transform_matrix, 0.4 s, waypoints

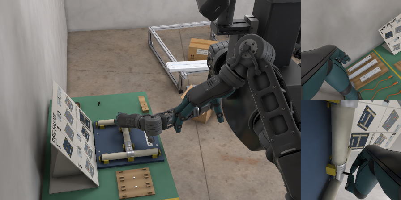R 429 -394 821, 5 -92 -38, 100 2 6, 0, tips 17 35 106, 19 55 108, 7 43 69, -10 41 61. L 293 246 1296, 0 0 -100, -100 0 0, 96, tips 15 12 123, 21 -106 124, 4 -106 125, -13 -107 122. Base. Camera 544 908 1848, -15 -80 -58, -99 17 2
right matrix: 0.050 0.998 0.046 0.429 0.385 0.024 -0.923 -0.394 -0.922 0.064 -0.382 0.821; gripper: 0.000; thumb: 0.017 0.035 0.106; index: 0.019 0.055 0.108; middle: 0.007 0.043 0.069; ring: -0.010 0.041 0.061
left matrix: -0.001 -1.000 0.003 0.293 -1.000 0.001 -0.003 0.246 0.003 -0.003 -1.000 1.296; gripper: 0.096; thumb: 0.015 0.012 0.123; index: 0.021 -0.106 0.124; middle: 0.004 -0.106 0.125; ring: -0.013 -0.107 0.122
base: 0.000 0.000 0.000

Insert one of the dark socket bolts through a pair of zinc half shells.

right matrix: 0.050 0.998 0.046 0.429 0.385 0.024 -0.923 -0.392 -0.922 0.064 -0.383 0.811; thumb: 0.017 0.037 0.105; index: 0.019 0.053 0.106
